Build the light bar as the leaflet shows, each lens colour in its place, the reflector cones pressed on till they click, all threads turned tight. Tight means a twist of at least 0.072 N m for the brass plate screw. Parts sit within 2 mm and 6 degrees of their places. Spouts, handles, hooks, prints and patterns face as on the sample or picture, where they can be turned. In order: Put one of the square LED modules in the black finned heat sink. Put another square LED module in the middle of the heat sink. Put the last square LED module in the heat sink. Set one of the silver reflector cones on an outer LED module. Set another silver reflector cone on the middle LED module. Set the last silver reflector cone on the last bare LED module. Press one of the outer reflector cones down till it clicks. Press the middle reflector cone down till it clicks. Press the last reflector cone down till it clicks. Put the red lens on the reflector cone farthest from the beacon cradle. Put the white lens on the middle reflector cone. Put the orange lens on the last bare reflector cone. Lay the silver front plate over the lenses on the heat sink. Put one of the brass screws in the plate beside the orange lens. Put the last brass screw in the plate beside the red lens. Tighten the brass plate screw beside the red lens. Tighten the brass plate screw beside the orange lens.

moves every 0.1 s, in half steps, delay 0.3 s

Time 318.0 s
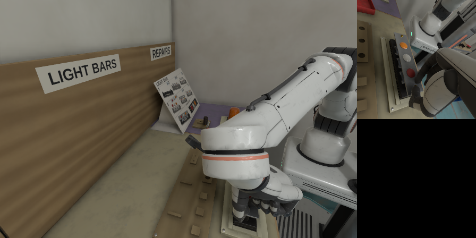C527 R550598321500600500578500562000t523551655i526582657m509562601r486558588l469557580e605519361

R502498504501408501500
R500498503501408501500l501499501
R500498503501408501500
R499498504500408503500
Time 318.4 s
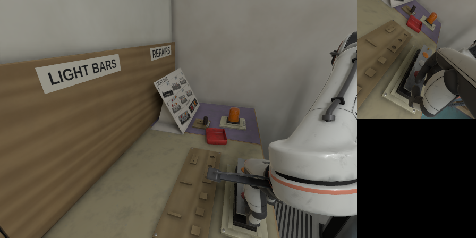C527 R550598322501600500512500599000t524552655i526582657m509562604r486557593l469556584e619508361

R499498504500406503500
R500498503499406501500i500499499
R500498503499408501500
R500498503499408501500
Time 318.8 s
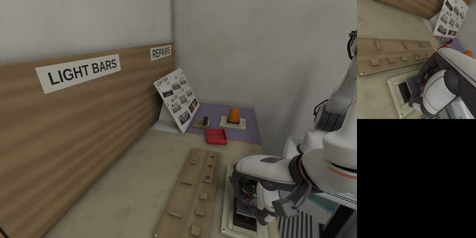C527 R550598323501600501445499584000t524551655i526582657m509562604r486557593l470555584e633497371

R499496501499408501500m500500501
R499496501496412502500m499500501
R499496501496420502500
R499496501496430502500i501500500
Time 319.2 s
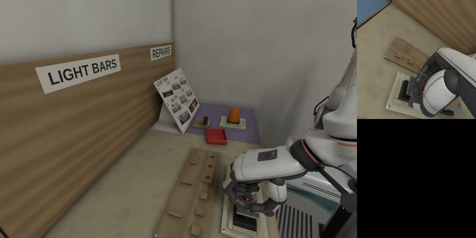C527 R549599323501600503404500529000t524552654i526581656m509561604r486557593l470555584e644489386

R500496500496444502500
R500496500496452502500
R499496501497458500500
R497496503497462500500
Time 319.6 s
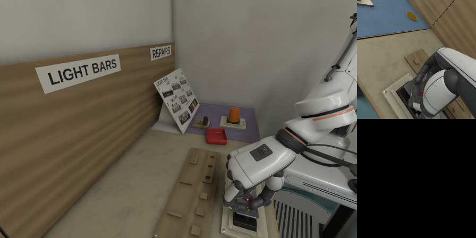C527 R549599323501600502403501476000t524552654i527581656m508561605r486557593l470555584e649487394

R499498501497468500500
R499498501499470501500
R497498500499470501500
R499498501497468500500i499500500m501500501
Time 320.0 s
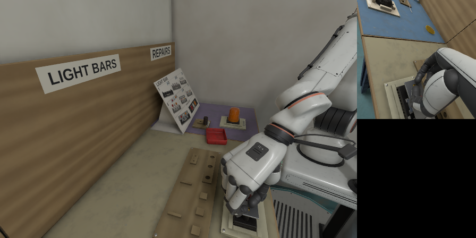C527 R549599323501600502414502449000t524552654i527581656m508561605r486557593l470555584e649487396

R500498500499468499500
R500498500499466499500
R500498500499462499500
R500498500497456500500
